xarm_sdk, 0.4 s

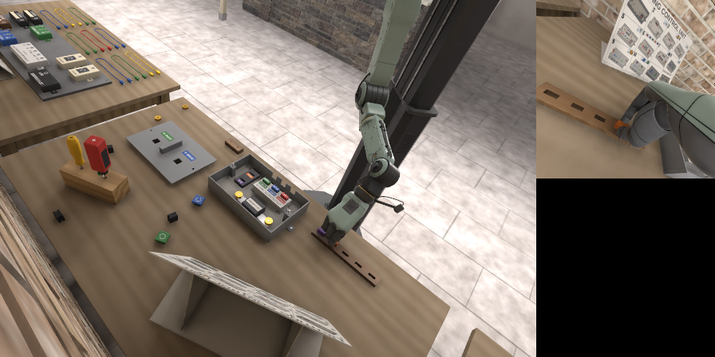R 215 540 36, 5 3 -100, 79 61 6, 0, tips 19 43 148, 22 68 150, 8 52 83, -13 48 74. Base. Camera 581 1076 835, -14 -69 -71, -99 2 17
arm.set_servo_cartesian([214.8, 539.8, 35.5, 176.8, 0.1, 127.9])
arm.set_gripper_position(0)
arm.move_thumb(19.2, 42.9, 148.0)
arm.move_index(21.7, 68.3, 149.7)
arm.move_middle(7.8, 52.1, 83.4)
arm.move_ring(-13.3, 48.5, 73.7)
base.move(0.0, 0.0, 0.0)

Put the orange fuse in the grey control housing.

arm.set_servo_cartesian([214.8, 540.0, 45.4, 176.8, 0.1, 127.9])
arm.move_thumb(21.3, 56.9, 143.9)
arm.move_index(23.6, 55.1, 144.9)
arm.move_middle(7.9, 52.0, 77.7)
arm.move_ring(-13.4, 49.6, 70.2)
base.move(-0.2, 0.0, 0.0)
